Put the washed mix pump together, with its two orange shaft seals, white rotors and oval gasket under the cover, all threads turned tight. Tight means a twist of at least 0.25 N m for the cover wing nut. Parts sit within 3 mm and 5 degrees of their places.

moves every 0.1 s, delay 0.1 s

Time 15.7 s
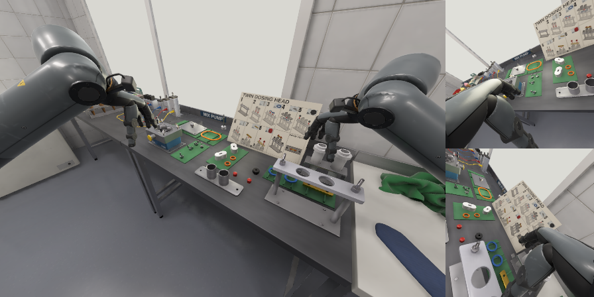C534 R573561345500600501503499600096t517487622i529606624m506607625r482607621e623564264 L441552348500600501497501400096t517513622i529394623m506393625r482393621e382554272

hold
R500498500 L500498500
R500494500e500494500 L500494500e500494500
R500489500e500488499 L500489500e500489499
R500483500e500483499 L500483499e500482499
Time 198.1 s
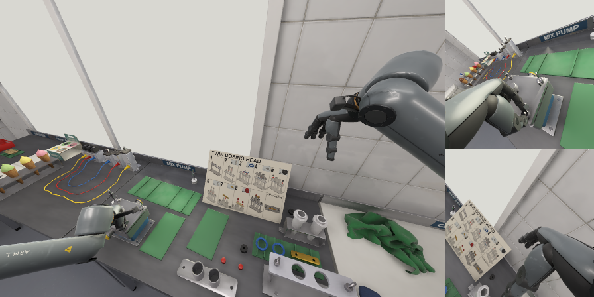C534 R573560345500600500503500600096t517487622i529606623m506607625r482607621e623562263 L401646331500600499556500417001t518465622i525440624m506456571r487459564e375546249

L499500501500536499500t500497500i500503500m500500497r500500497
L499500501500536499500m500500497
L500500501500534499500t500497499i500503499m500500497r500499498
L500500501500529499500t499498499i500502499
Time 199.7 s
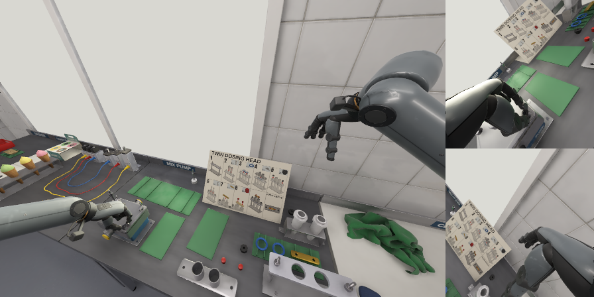C534 R573560345500600501503499600096t517487622i529606623m506607625r482607621e623562263 L400646333499600500438500421004t520468623i525438624m506456569r487459561e376540247

L502500500499528500500
L502500499499533499500t495492498i499508498m500500497r500500497
L502501499499536499500t495495498i500506498r500499497
L502501499500537499500t495496499i500505499m500499499r500500498
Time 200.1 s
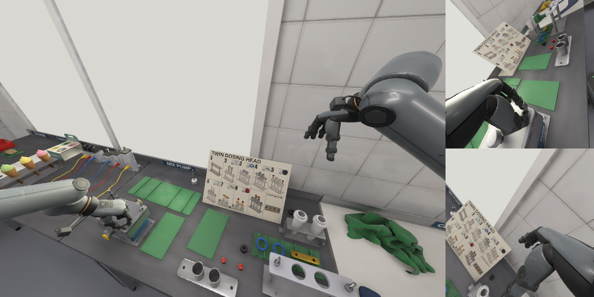C534 R573560345501600500503500600096t517487622i529606623m506607625r482607621e623562263 L401646333500600500408500460004t520468624i525438625m506456565r487458558e377544257

L502500498500536500500t495497499i500503499m500500501r500500501
L502501498499535500500t494497499m500500502r500501503
L502501497499528500500t493497499i500502499m500501503r500501503
L501501496499519500500t493498499m500500504r500501503
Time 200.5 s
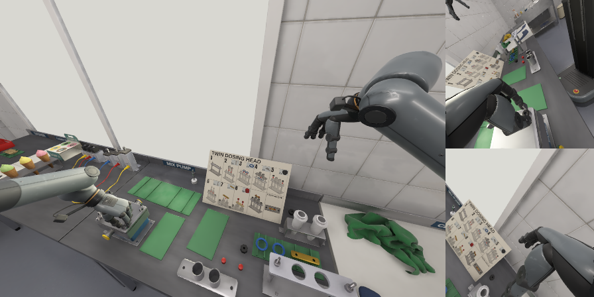C534 R573560345501600500503500600096t517487622i529606623m506607625r482607621e623562263 L402646333500600501400500502007t525470624i525437625m506456567r487458560e379548263

L500501496500515501500t493496499i500503499
L500499498500500500500t492493498i500506498m500500501
Lm500500498r500499499
Lr500499498
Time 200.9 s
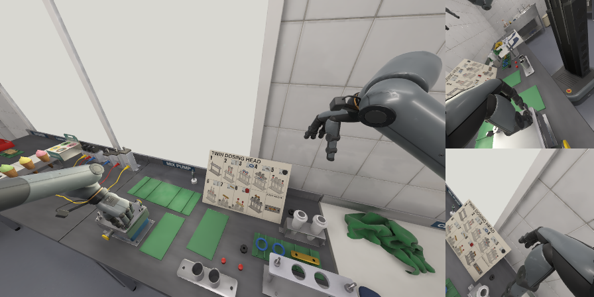C534 R573560345500600500503500600096t517487622i529606623m506607625r482607621e623562263 L402646333501600501400500509007t526470624i525438624m506456570r487459562e380550266

Lm500500497r500499498
Lr500500498
L500499498t495494499
L500499498500492501500t495495499i500504499m500500501r500501500
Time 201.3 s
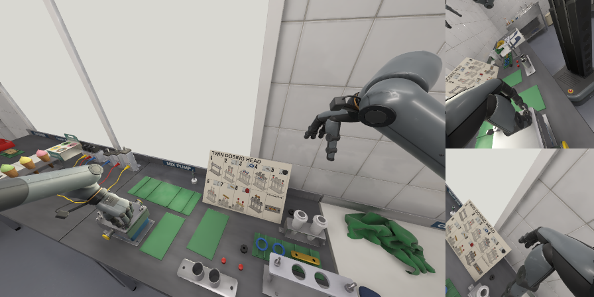C534 R573560345500600500503500600096t517487622i529606623m506607625r482607621e623562263 L402646333501600501400501509006t525470624i525438624m506456566r487458559e380550266

L499499498499478501500t494499500i500501500m500500504r500501504
L499497499499469501500t494503500i500497501m500500507r500501506
L499494499500465501500t494503500i500496501m500500506r500500506
L498490500501467500500t494503499i500496500m500500505r500500504
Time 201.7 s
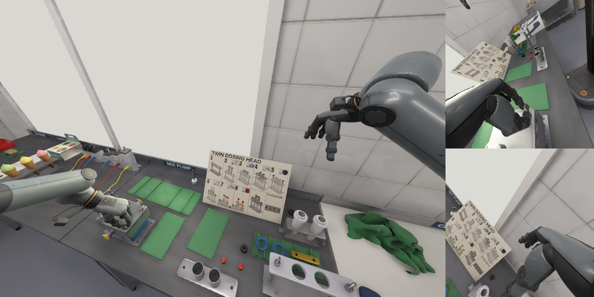C534 R573560345501600500503500600096t517487622i529606623m506607625r482607621e623562263 L402646334500600499403499475008t520471624i525437625m506456572r487460564e378547261

R501500500 L499487500500470500500t497502500i500498500
L499484501500477500500t499501500m500500501
L499480501501485500500
L497480502501485500500
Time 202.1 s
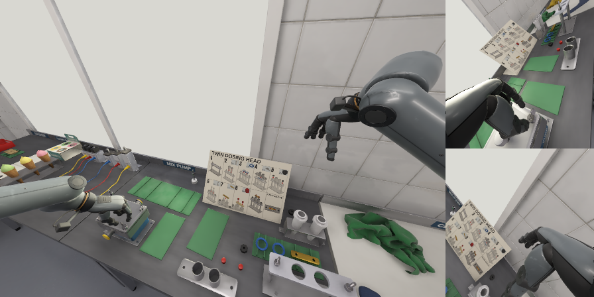C534 R573560345500600500503500600096t517487622i529606623m506607625r482607621e623562263 L401639334500600499421500439012t516474624i525434625m506456575r487459566e377541250

L495481505500479501500
L493484508500473501500
L491489510500472500500
L490492511500472500500
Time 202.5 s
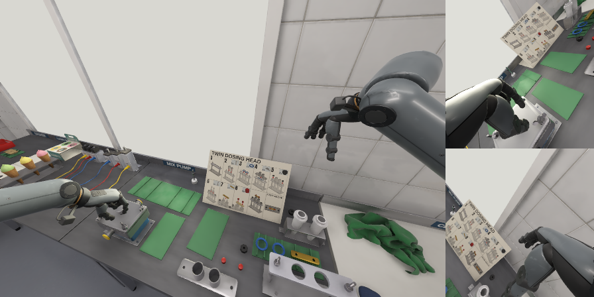C534 R573560345500600500503500600096t517487622i529606623m506607625r482607621e623562263 L399632336499600499444499417012t516474624i525434625m506456575r487459566e377537243

L490495512500472500500
L491498512501473500500
L490500512501473500500
L489500513501471500500
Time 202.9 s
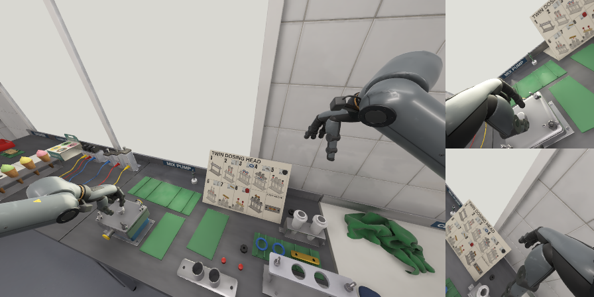C534 R573560345500600500503500600096t517487622i529606623m506607625r482607621e623562263 L395630341500600499481499402012t516473624i525434625m506456575r487459566e377536241

L488501514501469500500
L487502514501467500500
L487502514501466501500
L487503514501466501500
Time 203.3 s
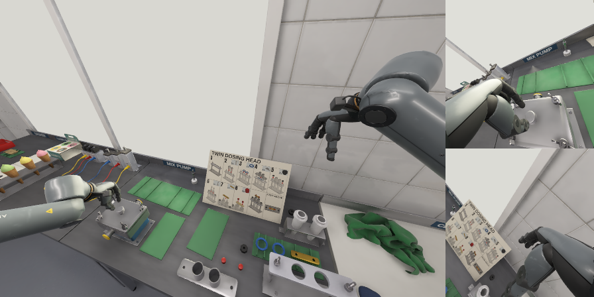C534 R573560345500600501503499600096t517487622i529606623m506607625r482607621e623562263 L389631347501600499527499404012t516473624i525434625m506456575r487459566e376539245

L488504514501466500500e502510524
L488504514500466500500
L489503514500466501500
L489505513500465501500
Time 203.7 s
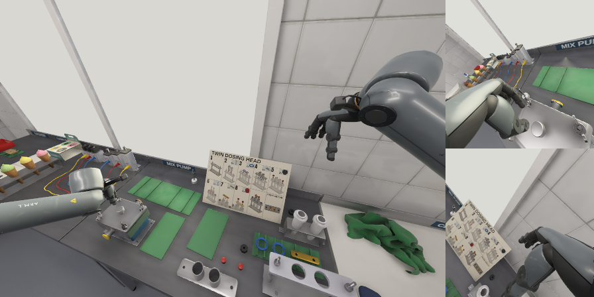C534 R573560345501600501503499600096t517487622i529606623m506607625r482607621e623562263 L383633353500600500575500434012t516473624i525434625m506456575r487459566e377545257

L489505513500466500500
L489505513500466500500
L490507512500466501500
L491508511500468501500
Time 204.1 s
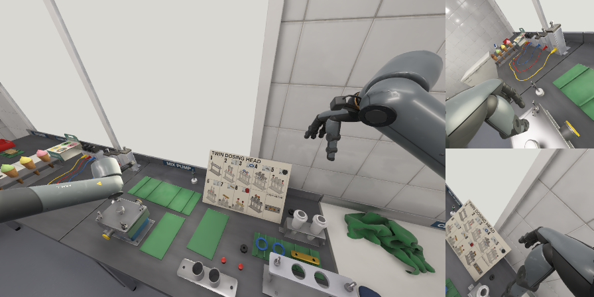C534 R573560345501600501503499600096t517487622i529606623m506607625r482607621e623562263 L379635358501600500596499473012t516473624i525434625m506456575r487459566e380550267

L492509509500473500500
L494511507500481500500e512511522
L496511504500489501500
L498506502500495501500
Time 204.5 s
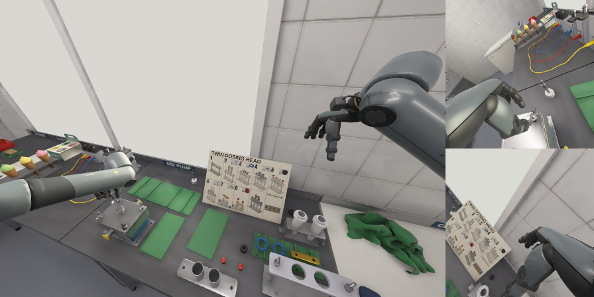C534 R573560345501600500503500600096t517487622i529606623m506607625r482607621e623562263 L376639362501600500600499508012t516473624i525434625m506456575r487459566e386557278

hold
hold
L501505501500501500500t501498500i500503500
L502511502500502500500t501496499i500504499
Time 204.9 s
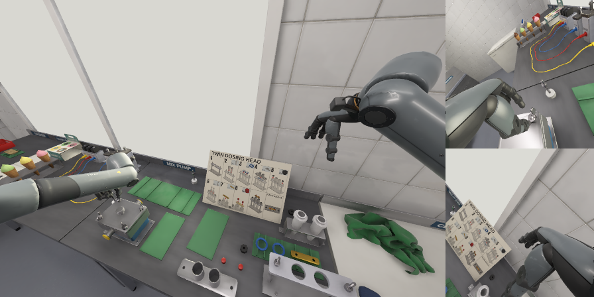C534 R573560345500600501503499600096t517487622i529606623m506607625r482607621e623562263 L375641363500600500599500510011t517473624i525434625m506456575r487459566e387559281

L501515502t501488497i499512496m500500498r500500498
L500514501500502500500t500498499i500503499m500499500r500501500
L499509500500514500500t500493498i499508498m500500498r500500499
L499504499500528500500t501487496i499513495m500500497r500500497
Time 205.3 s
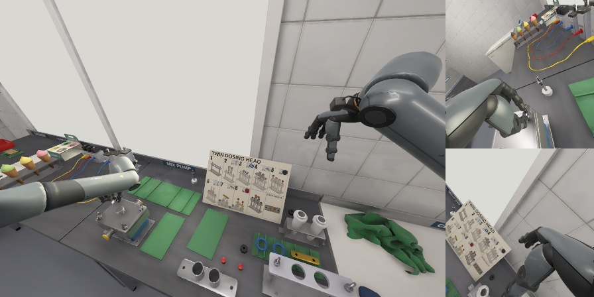C534 R573561345500600500503500600096t517487622i529606623m506607625r482607621e623562263 L376646363500600500600500506003t518468622i525440623m506456574r487460566e388561282

L499501499500534499500t501482494i498517493
L499500500500535499500t501485495i499514494m500500497r500500497
L499501500499535500500t500490497i499510496m500500497r500500497e489487480
L499501499499536500500t500496499i500506498m500500497
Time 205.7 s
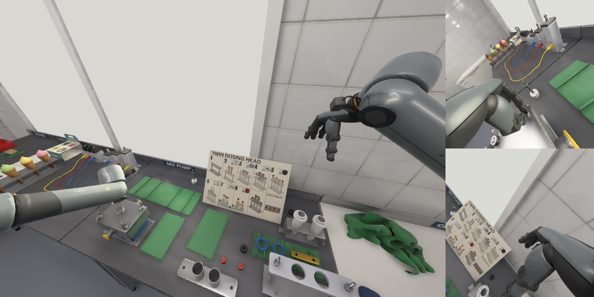C534 R573561345500600500503500600096t517487622i529606623m506607625r482607621e623563263 L375647364500600500588500452000t518462621i524445622m506456570r487460562e382556271

R500500500 L499501499500536499500t500499500i500502499m500500497r500500497
L499501499500535499500t499502501i500500501m500500497
L499501500500536499500t498504501i500499501m500500497r500499498
L499502500500536500500t498504501i500498501m500500499r500498499
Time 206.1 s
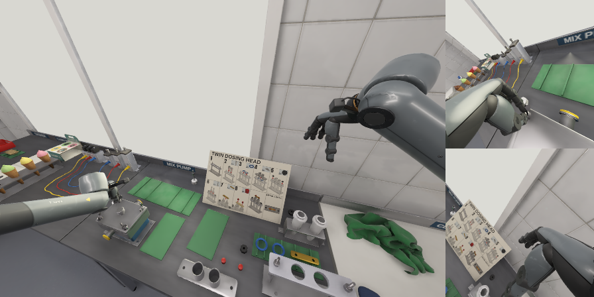C534 R573561345500600500503499600096t517487622i529606623m506607625r482607621e623563263 L375647364500600500557500418000t520463622i524444623m506456566r487460559e379554266

L500502500499535500500t497505501i500497501m500500501r500499501
L501503500499534499500m500500503r500500503e504488506
L501503501500528499500i500498500m500500504r500501504
L501502501500521500500t500501500m500500504
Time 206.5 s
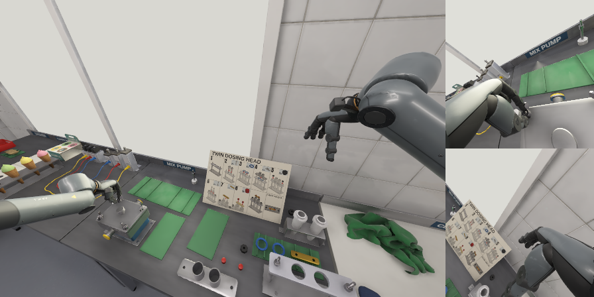C533 R573560345500600501503499600096t517487622i529606623m506607625r482607621e623562263 L375646364500600500511500401004t518468623i525440625m506456568r487459560e379549264

R501500500 L501501501499517500500m500500503r500501503
L501501501499517500500t500498500i500502500m500500502
L502501501500520500500t499494499i499506499r500500501e497517500
L502501501500523500500t499489497i499510497m500500497r500499498
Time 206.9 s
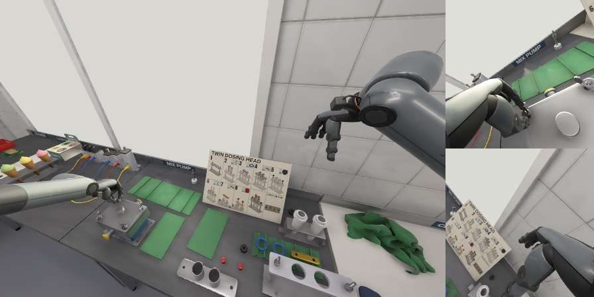C534 R573560345500600501503499600096t517487622i529606623m506607625r482607621e623562263 L374646365499600500485500401006t519470623i525439624m506456571r487460564e381547268

R499500501 L501501500499525500500i499508497r500500497
R500500501 L502501500499530500500t500494498i500505498m500500497r500500497
L502501500500534499500t500497499i499503499m500500497r500500497
L502501500500535499500
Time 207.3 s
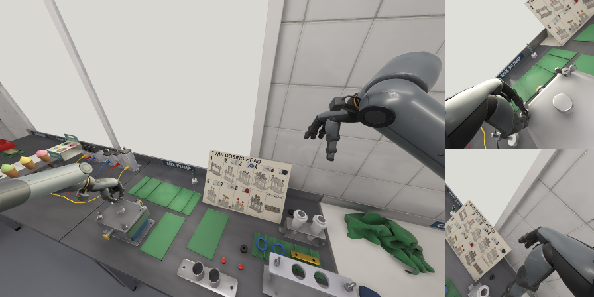C534 R573560345500600500503500600096t517487622i529606623m506607625r482607621e623562263 L375646365500600500442500418004t519468623i525440624m506456567r487459560e381559271

L502500499499534500500t500496499r500499498
L502501499499523500500t500494499i499505499
Lm500499499r500499499
L501500498t500495499i500504499
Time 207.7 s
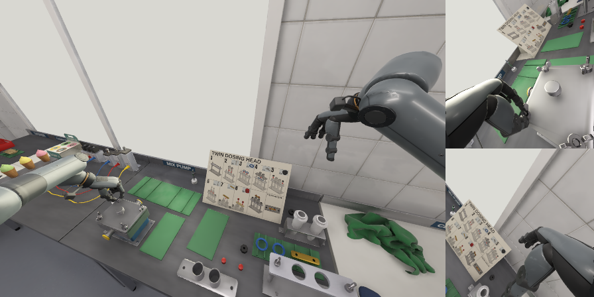C534 R573560345501600500503500600096t517487622i529606623m506607625r482607621e623562263 L376646365501600500419501441004t519469623i525441624m506456566r487458558e387566278

L501500498500501501500t500496499i500502499
Lt500498500i500501500m500500501r500500501
Lt499499500i500499500m500501502r500501502
L500500498499499501500
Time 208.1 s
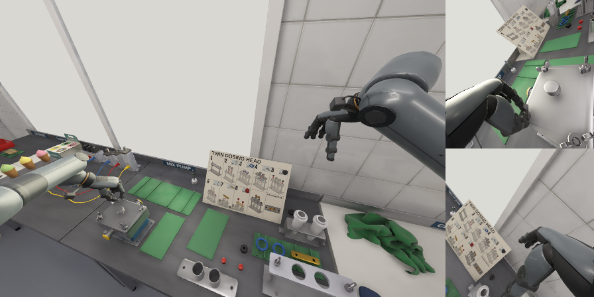C534 R573560345501600500503500600096t517487622i529606623m506607625r482607621e623562263 L376646365501600501419501442005t519469623i525440624m506455566r487458558e387566279

L499501498499487502500t500499500m500500499r500500499
L499500498499473502500t501500500
L498496498500466501500t501501500i500499500
L498493498500465501500t500502500
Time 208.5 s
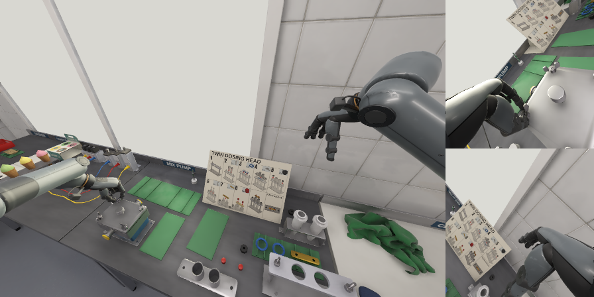C534 R573560345500600500503500600096t517487622i529606623m506607625r482607621e623562263 L375646365500600499436499423005t519469624i525439624m506455566r487458558e383563273

L498489499500467501500t500503500i500498500e492470483
L500485500501472501500t499503500i500497500m500500504r500501504e496470487
L501481500501482500500t498502500i500497500m500500506r500501505
L501480500m500501507r500501506
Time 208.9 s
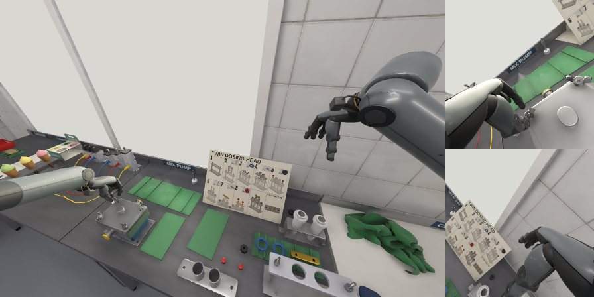C534 R573560345501600500503500600096t517487622i529606623m506607625r482607621e623562263 L375641364499600498475498403010t519472624i525437624m506456568r487459560e379551265

L499477500m500500505r500501505
L500476500i500499501m500500503
L500484500m500500502r500500502
L501494500500500500500
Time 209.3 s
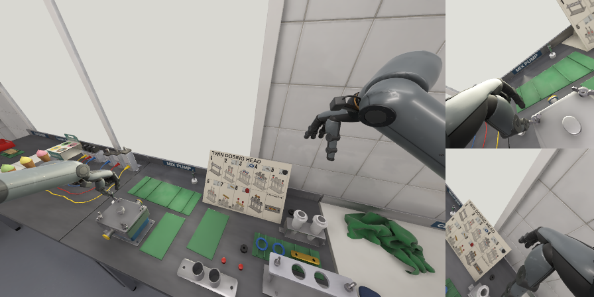C534 R573560345501600500503500600096t517487622i529606623m506607625r482607621e623562263 L375631364500600499478499402011t517473624i525435625m506456574r487460566e379546262

hold
hold
hold
hold
hold
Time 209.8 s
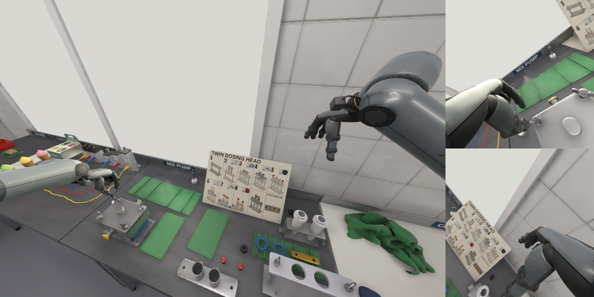C534 R573560345500600500503500600096t517487622i529606623m506607625r482607621e623562263 L375631364500600499478499402011t517473624i525434625m506456575r487460567e378545261

B498500504
B494500512
B489500523
R498499498 L498499497 B484500533
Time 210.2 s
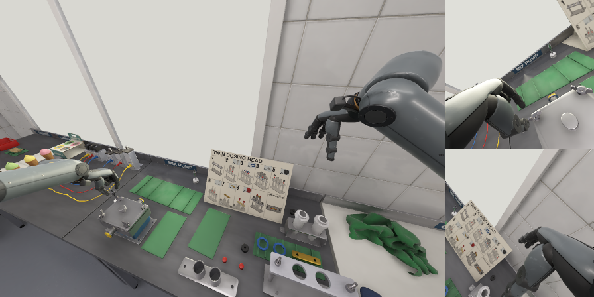C534 R573561345500600500503500600096t517487622i529606623m506607625r482607621e623562262 L375631364499600499478498402011t517473624i525434625m506456575r487460567e378545262

R497498497 B480499542
L498499497 B476499550
B472498557
R500500499 L500499499 B469498562
